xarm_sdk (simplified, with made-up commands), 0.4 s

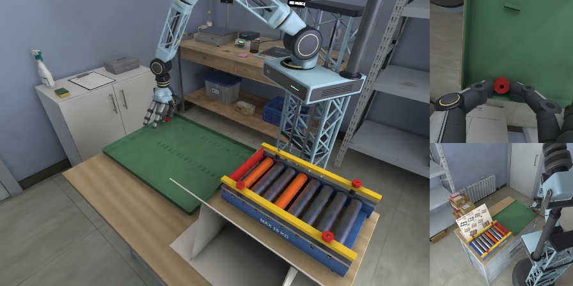R 673 -236 30, 4 3 -100, 80 60 5, 25, tips 0 -24 177, 30 125 157, 0 24 178, -30 125 157. Base. Camera 860 931 715, -30 -74 -60, -93 38 0
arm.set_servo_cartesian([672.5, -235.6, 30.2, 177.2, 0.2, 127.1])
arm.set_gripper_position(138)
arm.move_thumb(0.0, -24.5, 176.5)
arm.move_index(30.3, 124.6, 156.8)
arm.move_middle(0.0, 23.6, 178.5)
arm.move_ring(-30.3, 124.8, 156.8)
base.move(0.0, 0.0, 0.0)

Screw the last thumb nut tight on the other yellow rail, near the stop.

arm.set_servo_cartesian([672.6, -235.6, 30.4, 177.2, 0.2, 127.1])
arm.set_gripper_position(33)
arm.move_thumb(0.0, 4.2, 163.5)
arm.move_index(30.3, 117.6, 162.8)
arm.move_middle(0.0, -18.9, 156.2)
arm.move_ring(-30.3, 116.8, 163.6)
base.move(-0.1, 0.2, 0.0)
